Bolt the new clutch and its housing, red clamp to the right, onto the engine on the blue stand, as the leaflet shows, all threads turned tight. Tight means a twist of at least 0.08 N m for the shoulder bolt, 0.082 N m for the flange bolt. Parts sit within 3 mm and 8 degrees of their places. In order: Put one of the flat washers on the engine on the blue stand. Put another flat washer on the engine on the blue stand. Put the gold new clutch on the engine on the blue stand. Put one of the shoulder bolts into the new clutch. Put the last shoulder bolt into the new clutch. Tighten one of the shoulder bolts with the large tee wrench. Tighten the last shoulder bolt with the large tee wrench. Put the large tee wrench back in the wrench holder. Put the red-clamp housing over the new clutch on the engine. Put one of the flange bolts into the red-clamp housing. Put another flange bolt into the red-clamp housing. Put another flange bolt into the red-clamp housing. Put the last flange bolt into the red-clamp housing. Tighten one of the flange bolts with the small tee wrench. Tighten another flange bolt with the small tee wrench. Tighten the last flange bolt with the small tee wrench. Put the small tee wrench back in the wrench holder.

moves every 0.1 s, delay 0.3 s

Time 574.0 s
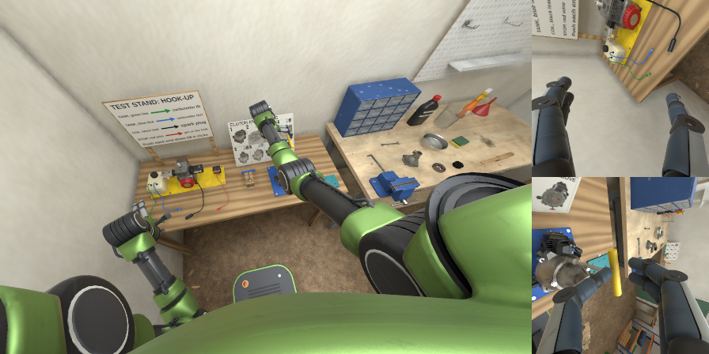C558 R525667417578558523556419517022t500480645i512519647m488519647e523621325 L383671310453565560539576449126t500575645i512426647m488426647e451655222 E488558

R509498484500432499500
R511499486500431499500
R513499488501430499500
R514499491501430499500
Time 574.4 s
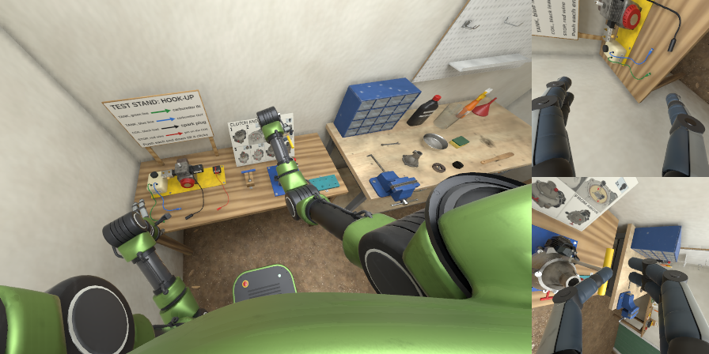C558 R525662414552559562538419545022t500480645i512519647m488519647e531638309 L383671310453565560539576449126t500575645i512426647m488426647e451655222 E488558

R514500494500430500500
R515500496500430500500
R515499500500430500500
R515498502500430500500
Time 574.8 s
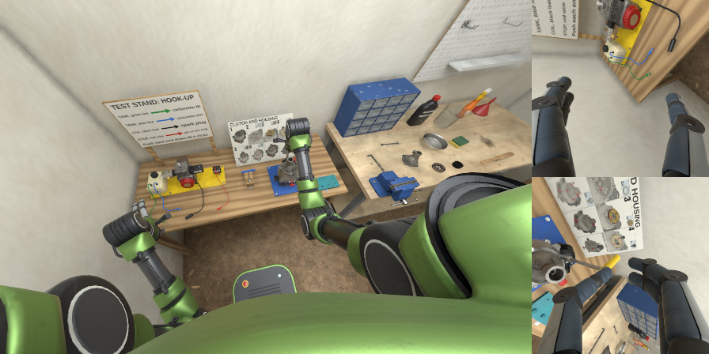C558 R527662411491559581493419558022t500480645i512519647m488519647e543647297 L383671310453565560539576449126t500575645i512426647m488426647e451655223 E488558

R514498505500430500500
R513498507500432500500
R510498507500441500500
R506498506500453499500
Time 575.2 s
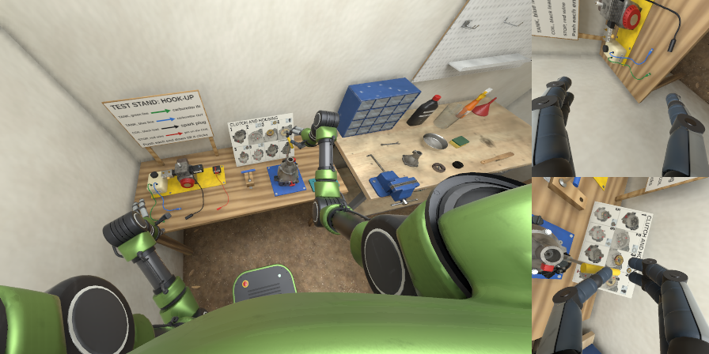C558 R531662411430559541449419530022t500480645i512519647m488519647e555638313 L383671310453565560539576449126t500575645i512426647m488426647e451655222 E488558

R503498502500470499500
R501498499501485499500
hold
hold
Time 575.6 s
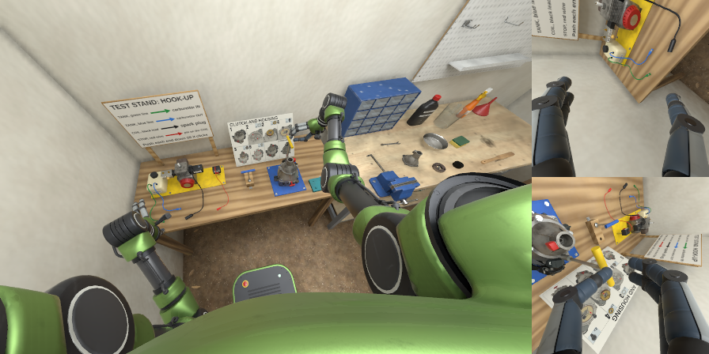C558 R533662412419558493442419495022t500480645i512519647m488519647e558622329 L383671310453565560539576449126t500575645i512426647m488426647e451655222 E488558

hold
hold
R499508499500499500500
R499515499499497500500
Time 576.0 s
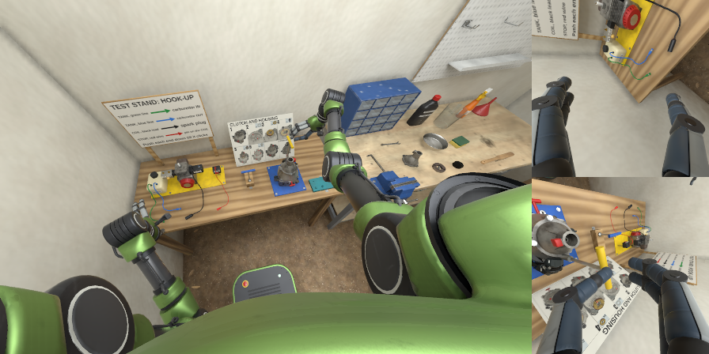C558 R534662412421559483443419487022t500480645i512519647m488519647e558617333 L383671310453565560539576449126t500575645i512426647m488426647e451655222 E488558

R498522499499496500500
R496523498
R493520497500498500500
R492516496t500504500i500495500m500495500
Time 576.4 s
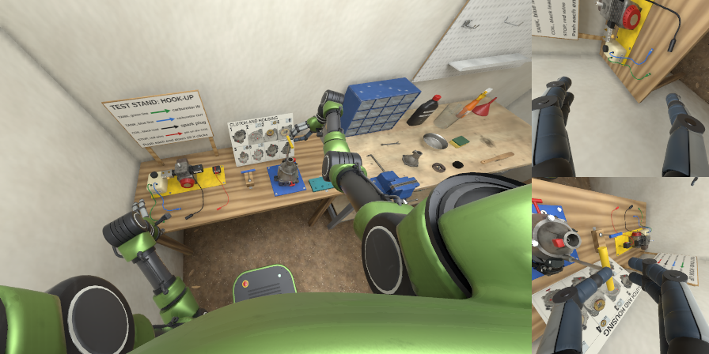C558 R534664412421559482443419487022t500480645i512519647m488519647e558616333 L383671310453565560539576449126t500575645i512426647m488426647e451655222 E488558

R493509497t500505500i500494500m500494500
Rt500505500i500494500
Rt500505500i500494500m500494500
Rt500505500i500494499m500499499
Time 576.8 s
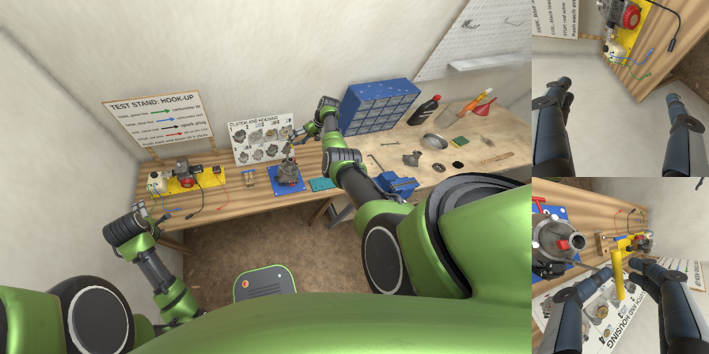C558 R532672412422558479443419486021t500481645i512519647m488518647e557614335 L383671310453565560539576449126t500575645i512426647m488426647e451655222 E488558

Rt500505498i500495498m500495498
Rt500515493i500487494m500487494
Rt500524486i500480490m500479490
Rt500526485i500478489m500478489
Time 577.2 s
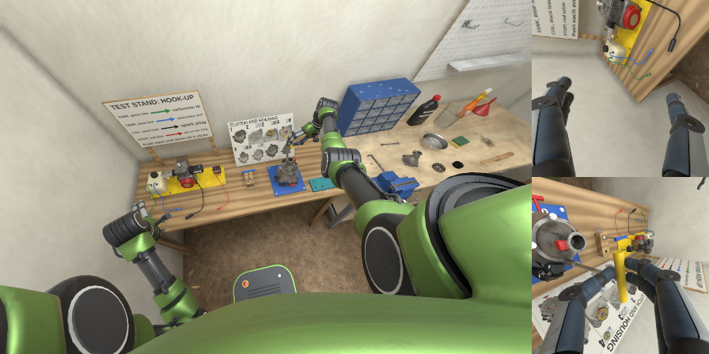C558 R531673412422559479443419485011t500486646i512513648m488514647e557614335 L383671310453565560539576449126t500575645i512426647m488426647e451655222 E488558

Ri500478489
Rm500478490
hold
R500499498501501500500
R499499497501508500500
R498499496500517500500
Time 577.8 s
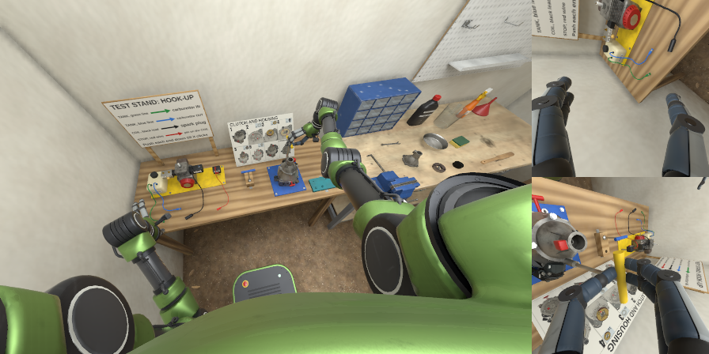C558 R531673412422558479443419486008t500488644i512512646m488512646e557614335 L383671310453565560539576449126t500575645i512426647m488426647e451655222 E488558

R496499495500532500500
R495499493500543500500
R493499493500551500500
R492499493500553500500
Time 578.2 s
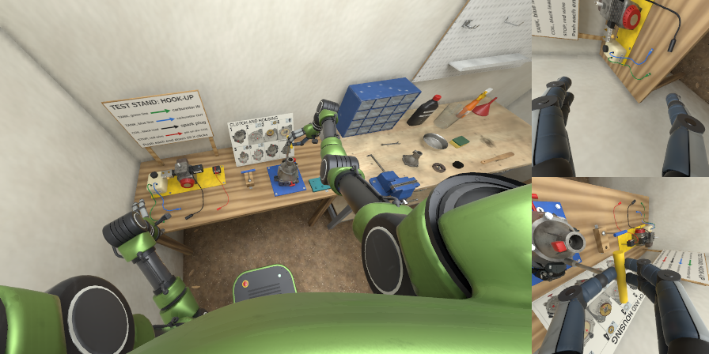C558 R531673411419559493441419495008t500488644i512512646m488512646e556623328 L383671310453565560539576449126t500575645i512426647m488426647e451655221 E488558

R491499496500553500500
R492499497500552500500
R492499499501552501500
R492499500501552501500
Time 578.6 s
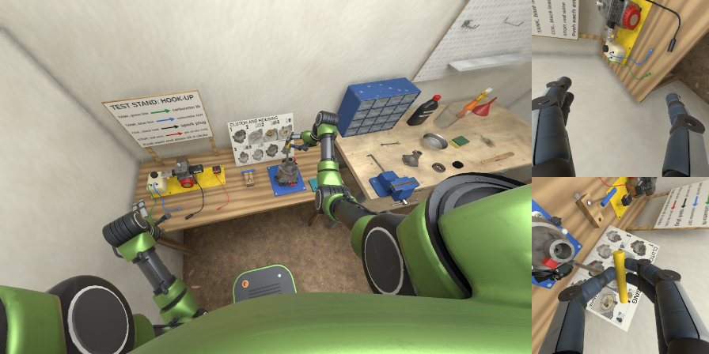C558 R529673411427559535446420525008t500488644i512512646m488512646e554637313 L383671310453565560539576449126t500575645i512426647m488426647e451655222 E488558

R492499501501552500500
R493499502500552500500
R494499503500552500500
R495499504501552500500
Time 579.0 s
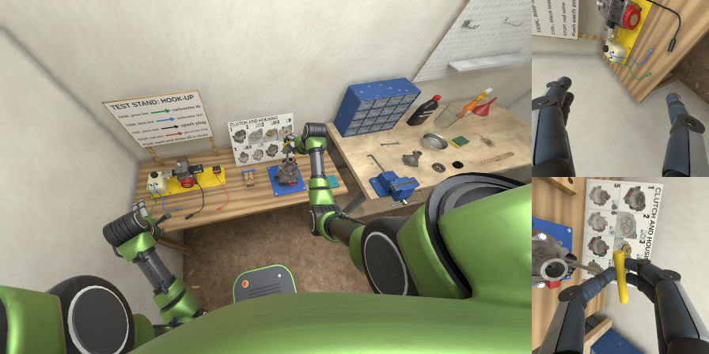C558 R527673412460559570471419551008t500488644i512512646m488512646e548646299 L383671310453565560539576449126t500575645i512426647m488426647e451655222 E488558

R495499505501552500500
R497499506501552500500
R498499505500546501500
R499499503500538500500
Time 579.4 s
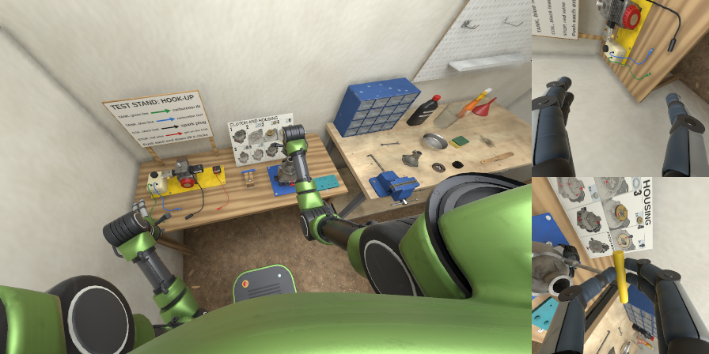C558 R526673414508559580505419559008t500488644i512512646m488512646e541647297 L383671310453565560539576449126t500575645i512426647m488426647e451655222 E488558

R499499501500525500500
hold
hold
hold
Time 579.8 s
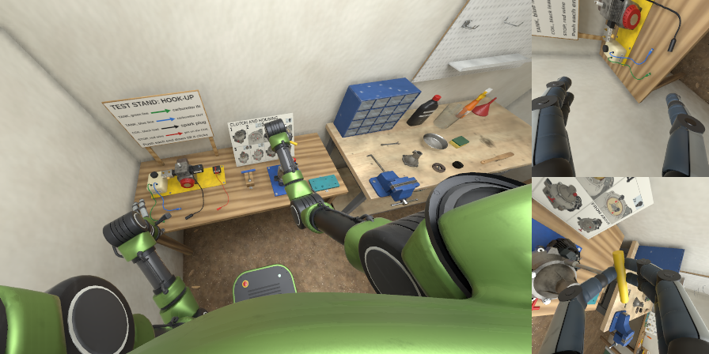C558 R526673416549558565534419547008t500488644i512512646m488513646e533640307 L383671310453565560539576449126t500575645i512426647m488426647e451655222 E488558

hold
R501499499
hold
hold
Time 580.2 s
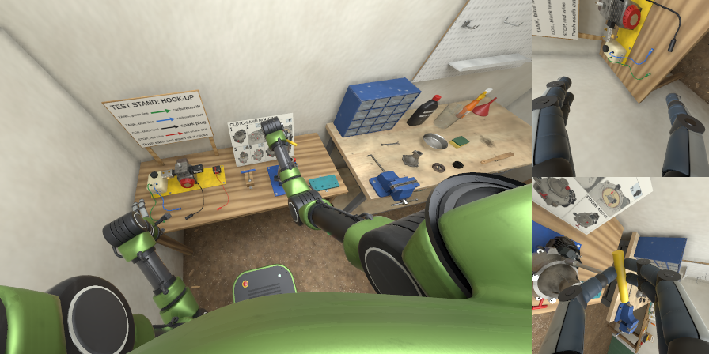C558 R526673416551558563536419546008t500488644i512512646m488513646e532639308 L383671310453565560539576449126t500575645i512426647m488426647e451655222 E488558

R501498499
hold
hold
R501499499
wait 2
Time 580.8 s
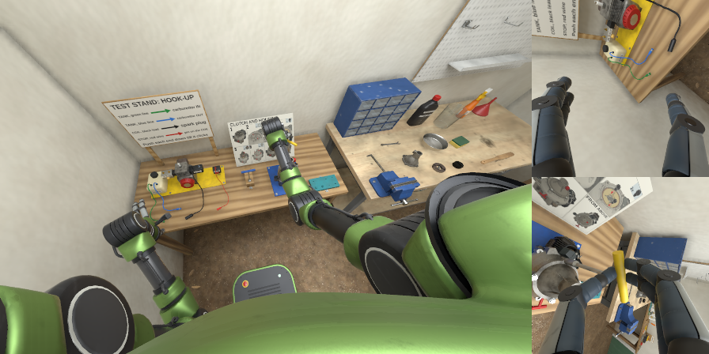C558 R526673416551559563536419546008t500488644i512512646m488512646e532639308 L383671310453565560539576449126t500575645i512426647m488426647e451655222 E488558

R500499499500501500500
R500499499500502500500
R500499499500505501500
R500499499500506501500
R500499500500508501500
R500499500500509500500
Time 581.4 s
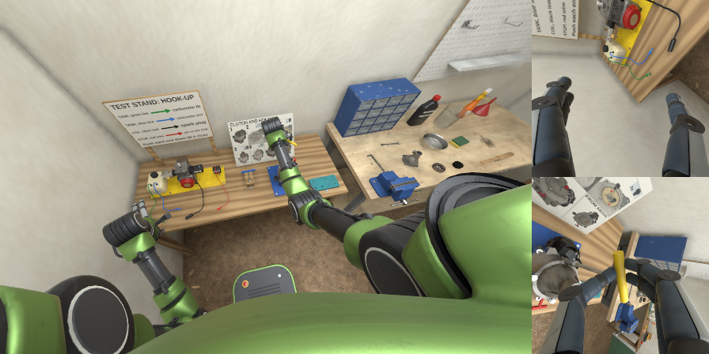C558 R526673416552559562537419546008t500488644i512512646m488512646e532639308 L383671310453565560539576449126t500575645i512426647m488426647e451655222 E488558

R500499500501510500500
R500500500501509500500
R501500500501509500500t500524487m500477489
R501500500501509499500
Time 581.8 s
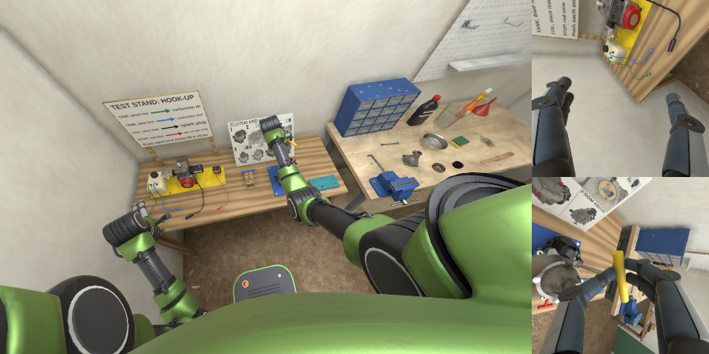C558 R526673416557559557541419542008t500488644i512512646m488513646e531637310 L383671310453565560539576449126t500575645i512426647m488426647e451655222 E488558

R501500500500508499500
R500500500500506500500
hold
hold
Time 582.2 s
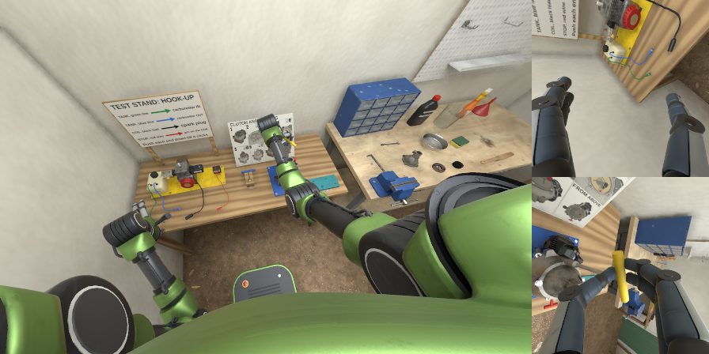C558 R527673417563558552545418537008t500488644i512512646m488513646e529635313 L383671310453565560539576449126t500575645i512426647m488426647e451655222 E488558

hold
R501500499500502500500
R501500499500503500500
R501500500500505500500
R501500500500506500500
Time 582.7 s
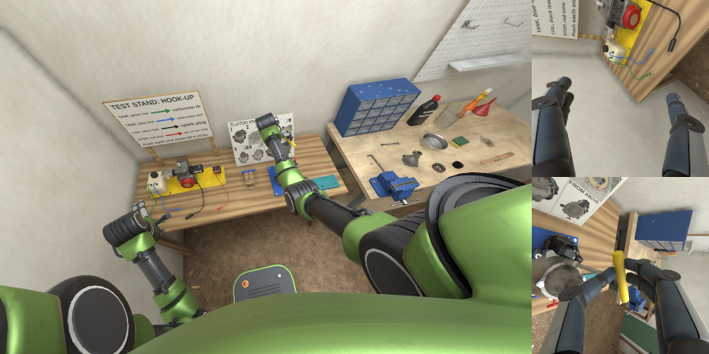C558 R526673417565558549546418535008t500488644i512512646m488513646e528634315 L383671310453565560539576449126t500575645i512426647m488426647e451655222 E488558

R501500500500506500500
R501500500500505500500
hold
hold
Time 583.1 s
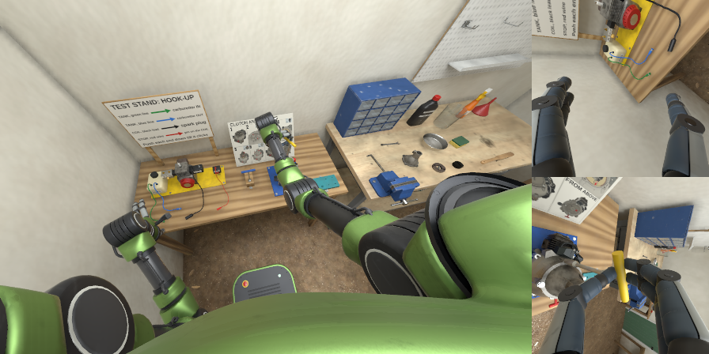C558 R527673417568558546547418533008t500488644i512512646m488513646e528632316 L383671310453565560539576449126t500575645i512426647m488426647e451655222 E488558

hold
R501500499501501501500
R501500499501502501500
R501500500500504500500
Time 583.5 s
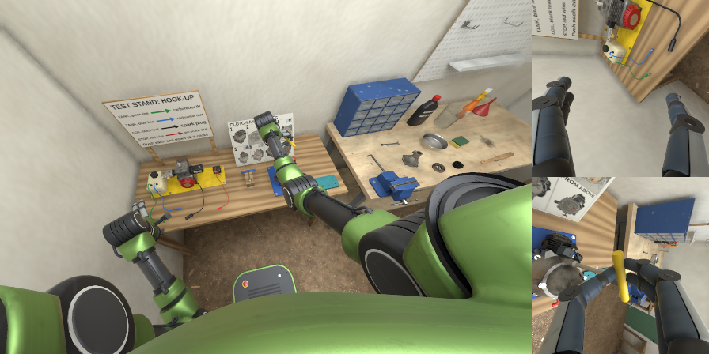C558 R527673417570557543548418531008t500488644i512512646m488513646e527631317 L383671310453565560539576449126t500575645i512426647m488426647e451655222 E488558

R501500500500506500500
R500500500500506500500
hold
Ri500479490m500476488
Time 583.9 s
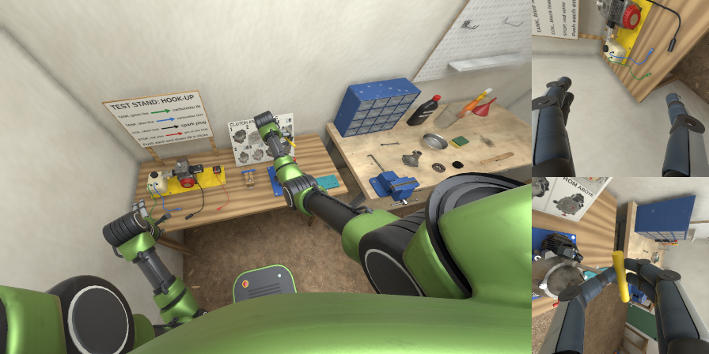C558 R527673417571557541549418530008t500488644i512511646m488513647e527631318 L383671310453565560539576449126t500575645i512426647m488426647e451655222 E488558

hold
hold
R502500500500503501500
R502500500500504501500
R501500500500505500500
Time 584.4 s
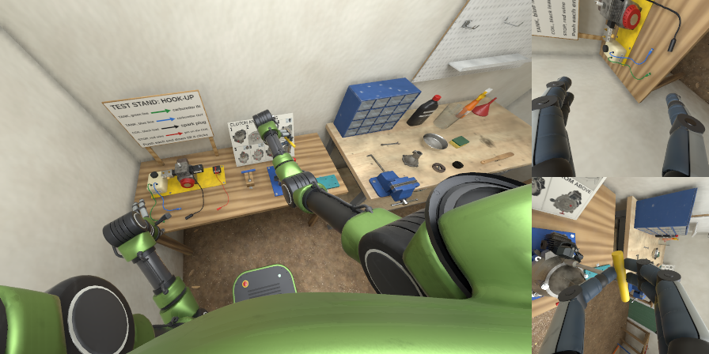C558 R527673417572557538550418527008t500488644i512511646m488513647e526629319 L383671310453565560539576449126t500575645i512426647m488426647e451655222 E488558

R501500500500504500500
R501500499500503500500
R501500499
hold
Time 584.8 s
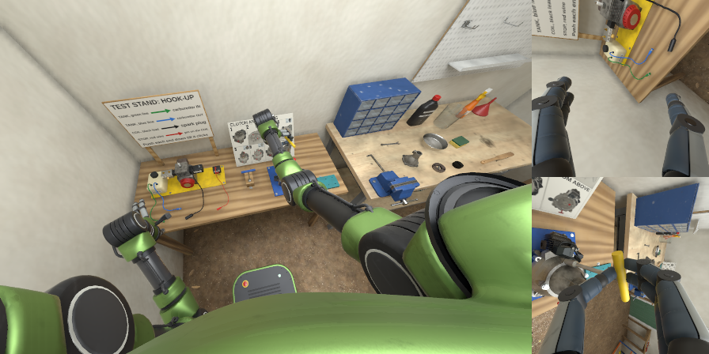C558 R527673417573558536552418526008t500488644i512511646m488513647e526627321 L383671310453565560539576449126t500575645i512426647m488426647e451655222 E488558

hold
R501500499501502500500
R501500500501504500500
hold
R501500500500504501500
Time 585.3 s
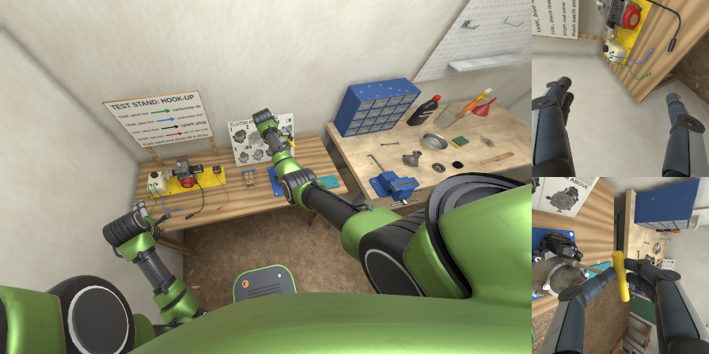C558 R527673417574558534552418525008t500488644i512511646m488513647e525627322 L383671310453565560539576449126t500575645i512426647m488426647e451655222 E488558

hold
hold
R501500499500501500500
hold
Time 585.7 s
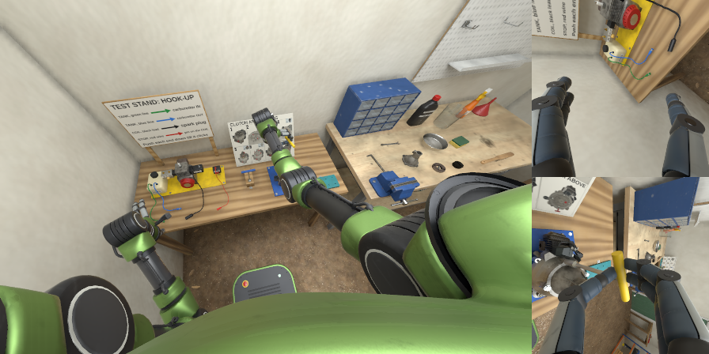C558 R527673417575557532553418523008t500488644i512511646m488513647e525625323 L383671310453565560539576449126t500575645i512426647m488426647e451655222 E488558

hold
hold
R501500499500502500500
R501500499500503500500
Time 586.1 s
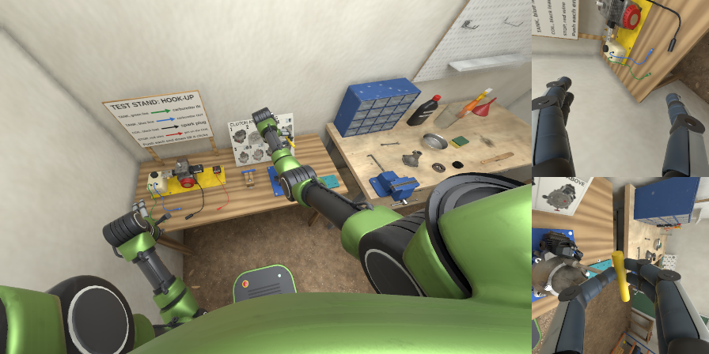C558 R527673417576557531553418522008t500488644i512511646m488513647e525625323 L383671310453565560539576449126t500575645i512426647m488426647e451655222 E488558

R501500500501504501500i500480491m500475487
R501500500501504501500
hold
R501500499500502500500
hold
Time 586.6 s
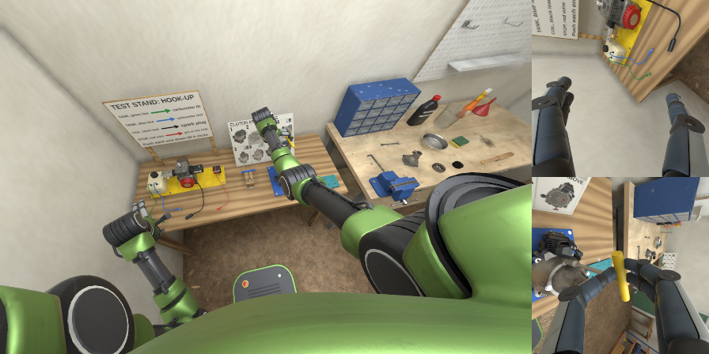C558 R527673417577557529553418521008t500488644i512511646m488513647e524624324 L383671310453565560539576449126t500575645i512426647m488426647e451655222 E488558

hold
hold
R501500499500502500500
R501500500500504500500
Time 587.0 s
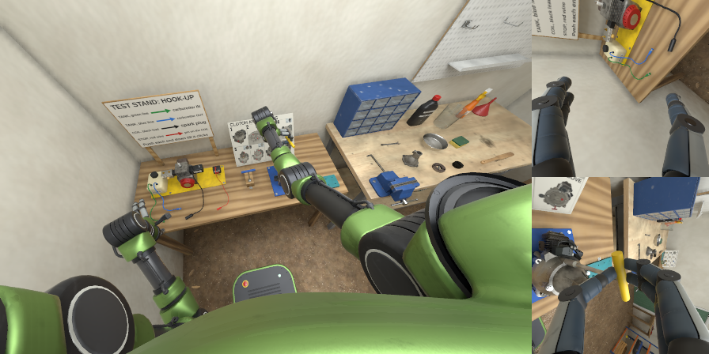C558 R527673418577557527554418520008t500488644i512511646m488513647e524623325 L383671310453565560539576449126t500575645i512426647m488426647e451655222 E488558

R501500500501505501500
R502500500501506501500
hold
hold
hold
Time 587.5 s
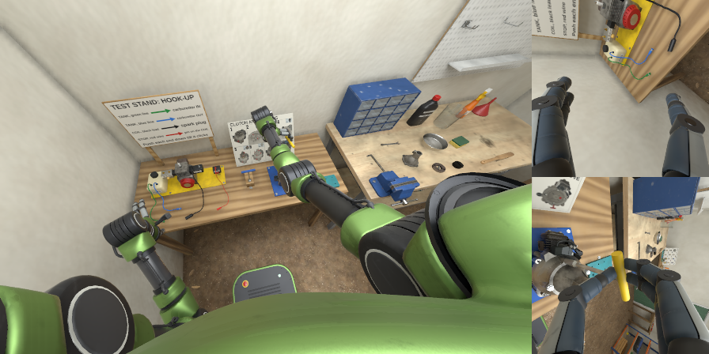C558 R527673418578557524555418517008t500488644i512511646m488513647e524621326 L383671310453565560539576449126t500575645i512426647m488426647e451655222 E488558

hold
R501500499500502500500
R501500500500503500500
R501500500500504500500
R501500500500504500500
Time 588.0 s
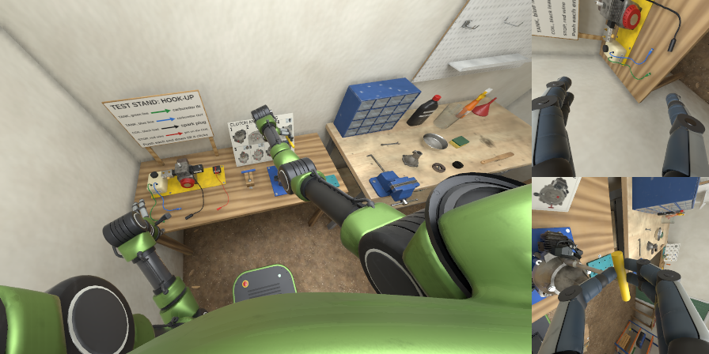C558 R527673418579558522555418516008t500488644i512511646m488513647e524620327 L383671310453565560539576449126t500575645i512426647m488426647e451655222 E488558

hold
R501499499501502501500
hold
hold
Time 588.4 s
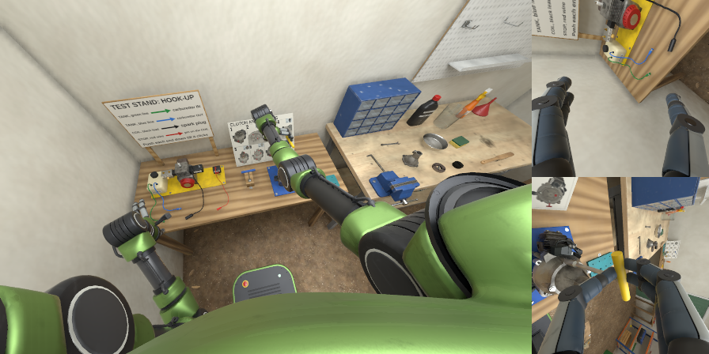C558 R527673418580557519555418514008t500488644i512511646m488513647e523617329 L383671310453565560539576449126t500575645i512426647m488426647e451655222 E488558

R501500499500501500500m500474486
hold
hold
hold
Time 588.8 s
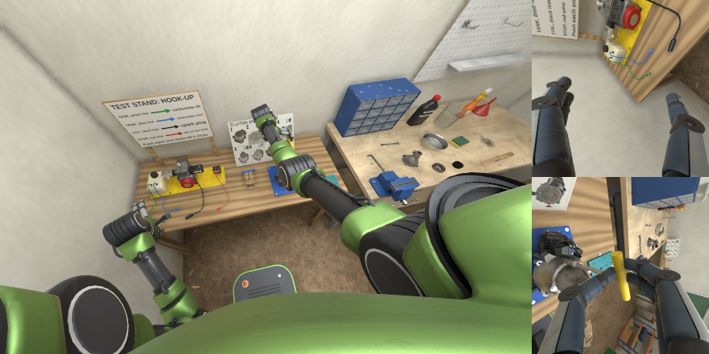C558 R527673418579558519556418514008t500488644i512511646m488513647e523617329 L383671310453565560539576449126t500575645i512426647m488426647e451655222 E488558

hold
R501500499501502500500
R502500499501503500500
hold
R501499499500503501500
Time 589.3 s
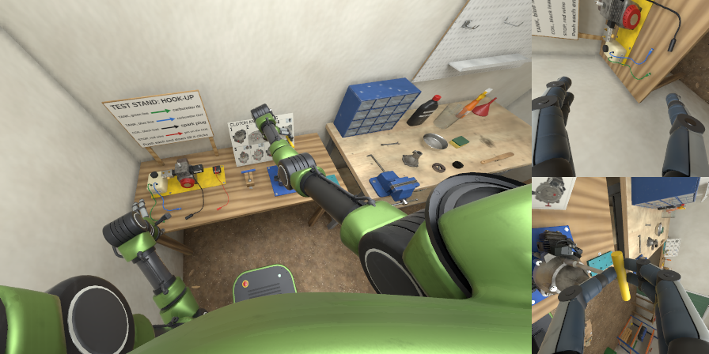C558 R527673418580557518556418514008t500488644i512511646m488513647e523616329 L383671310453565560539576449126t500575645i512426647m488426647e451655222 E488558

R501499499500503501500
hold
Ri500481492m500473486
hold
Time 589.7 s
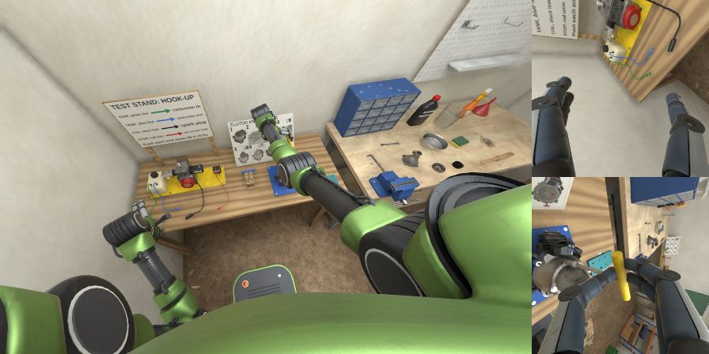C558 R528673418580558516556418512008t500488644i512511646m488513647e523615330 L383671310453565560539576449126t500575645i512426647m488426647e451655222 E488558

hold
R501500499501502500500
R501500499501504500500
R501500500500505500500
R502499499500506500500
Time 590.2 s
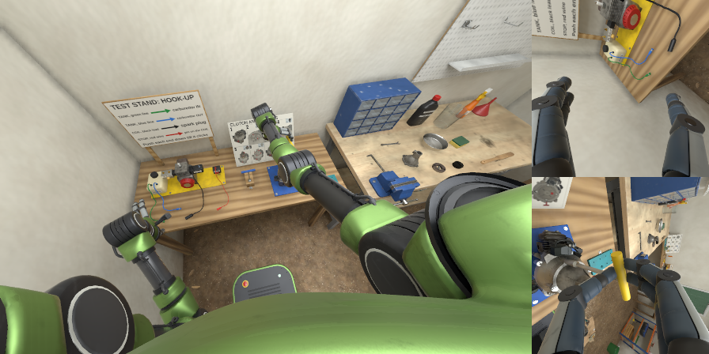C558 R528673418580558515557418512008t500488644i512511646m488513647e523615331 L383671310453565560539576449126t500575645i512426647m488426647e451655222 E488558

hold
hold
R501499499
hold
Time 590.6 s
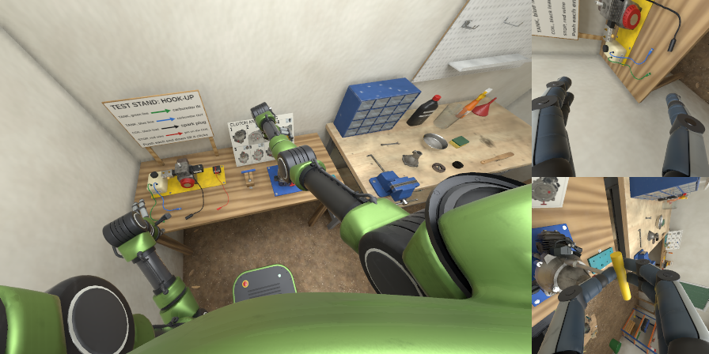C558 R528673418581557512557418509007t500488644i512511646m488513647e522611333 L383671310453565560539576449126t500575645i512426647m488426647e451655222 E488558

hold
hold
R501499499501499501500
R500499498501497501500
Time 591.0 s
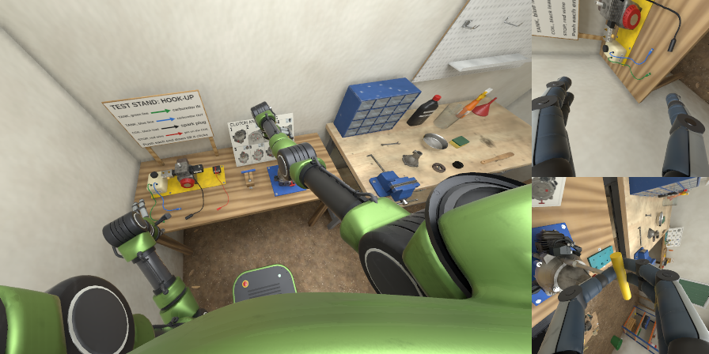C558 R528673418581557510557418508007t500488644i512510646m488513647e522609334 L383671310453565560539576449126t500575645i512426647m488426647e451655222 E488558

R500499498501493501500
R499499497501490500500
R499500496501488500500
R499500496500487500500
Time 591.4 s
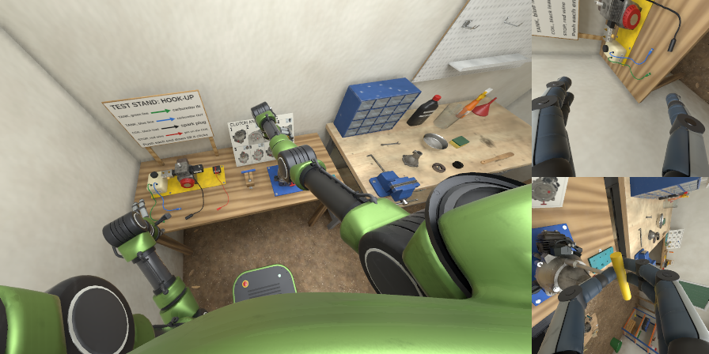C558 R528673418580558512557419510007t500488644i512510646m488513647e522611333 L383671310453565560539576449126t500575645i512426647m488426647e451655222 E488558

R499500496500488500500
R499500497500491500500
R500498498
R500496499501498500500
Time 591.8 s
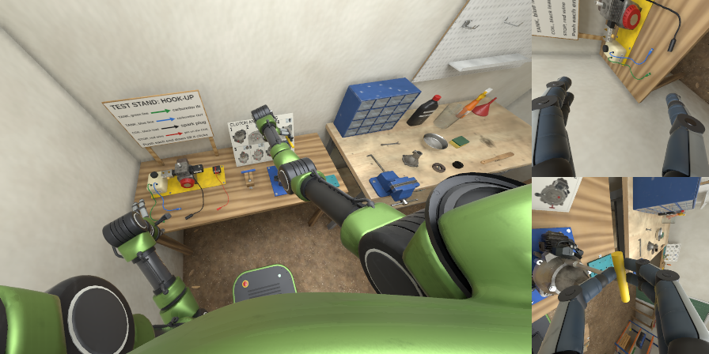C558 R527673418578558524555419517007t500488644i512511647m488513646e524620327 L383671310453565560539576449126t500575645i512426647m488426647e451655222 E488558

R501492499
R500487499
R500484499
R501484498500500500500
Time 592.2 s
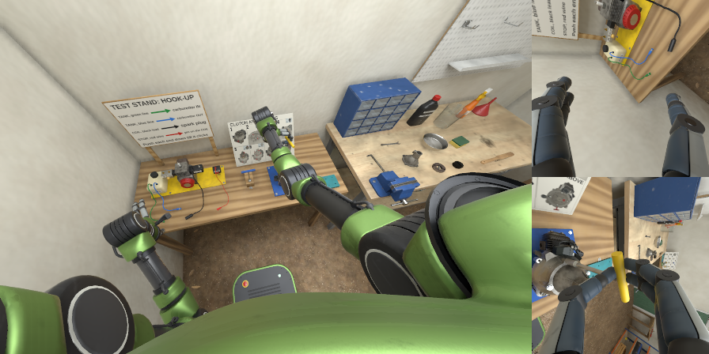C558 R527673417576558529554418521007t500488644i512511647m488512646e524623324 L383671310453565560539576449126t500575645i512426647m488426647e451655222 E488558

R501488498
hold
hold
Rt500523488
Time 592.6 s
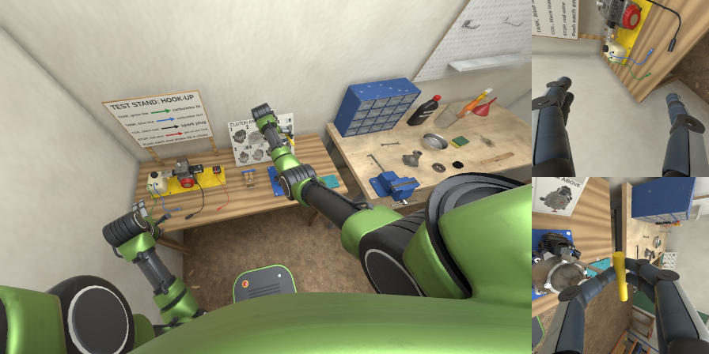C558 R527668417576558529554418521007t500488644i512511647m488512646e525624323 L383671310453565560539576449126t500575645i512426647m488426647e451655222 E488558

hold
hold
R501494499
R501489499
R501478499
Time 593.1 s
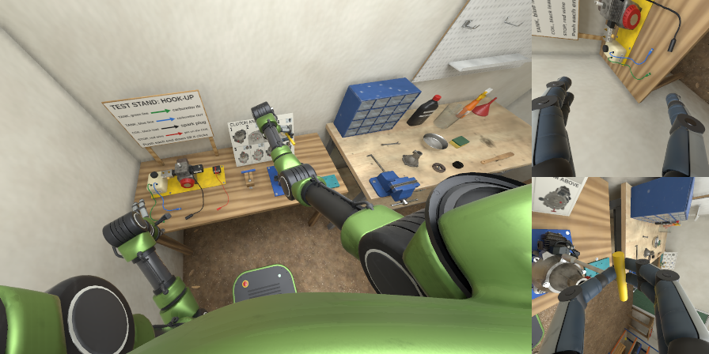C558 R527667417576558529554418521007t500488644i512511647m488512646e524624324 L383671310453565560539576449126t500575645i512426647m488426647e451655222 E488558

R500469499
R500461498
R500457498
R501462499
